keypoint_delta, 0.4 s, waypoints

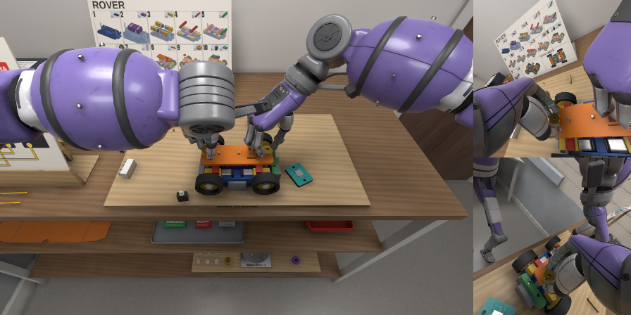R 66 350 322, 0 100 0, -92 0 -38, 18, tips 15 29 124, 24 63 126, 6 61 126, -10 40 65. L -66 351 322, 0 100 0, 41 0 -91, 19, tips 15 -27 124, 24 -61 126, 6 -61 125, -10 -40 66. Base. Head 0 50. Camera 1254, 0 77 64, 100 0 0

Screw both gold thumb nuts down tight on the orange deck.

R500500501488501483515501515t501516496i499494498m499494497r500500495 L501500500482501513516501486t501484496i499509498m500506497r500500495 B500500500
